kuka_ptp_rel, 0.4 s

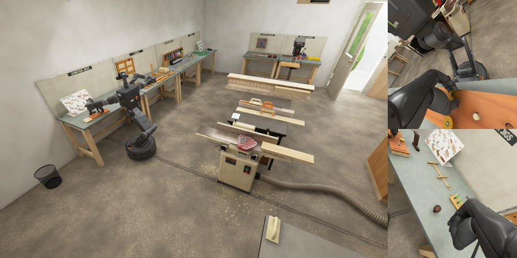R joints 80 104 -70 117 107 -62 -16, 337 -430 1067, 0 0 -100, 88 47 0, 0, tips 21 44 80, 17 48 125, 6 44 75, -10 40 67, -22 38 60. L joints 78 48 -89 85 116 -96 -114, 395 248 907, 0 -1 -100, 87 49 0, 18, tips 17 -29 124, 24 -61 125, 6 -63 126, -10 -41 57, -22 -41 51. Torso joints 323. Base. Camera -1912 1685 2289, 36 -72 -59, -90 -44 -1

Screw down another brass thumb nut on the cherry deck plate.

R: PTP_REL {A1 0.13, A2 0.00, A3 0.27, A4 0.08, A5 0.03, A6 -0.29, A7 0.18}
L: PTP_REL {A1 -0.30, A2 1.45, A3 0.70, A4 0.57, A5 1.21, A6 2.03, A7 3.76}
L: GRIP(23.1)
L: SET_thumb({thumb_x 0.6, thumb_y 15.2, thumb_z 3.5})
L: SET_index({index_x 0.6, index_y -10.5, index_z 1.5})
L: SET_middle({middle_x 0.3, middle_y -8.2, middle_z 2.2})
L: SET_ring({ring_x 0.3, ring_y 0.1, ring_z 1.3})
L: SET_little({little_x -0.2, little_y 0.6, little_z 1.7})
SET_torso({t1 -1.4})
